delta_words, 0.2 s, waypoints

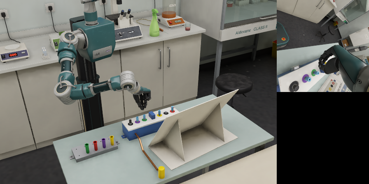R -8 840 1331, 18 98 -11, 43 2 90, 5, tips 15 35 124, 24 55 125, 7 55 125, -10 42 56, -22 42 51. Base. Camera 968, -2 49 87, 100 4 0

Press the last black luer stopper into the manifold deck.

R right 52 up 1 away 18 tipaway 0 close 5t501510497i499494498m500495498r500500500l500500500 B500500500
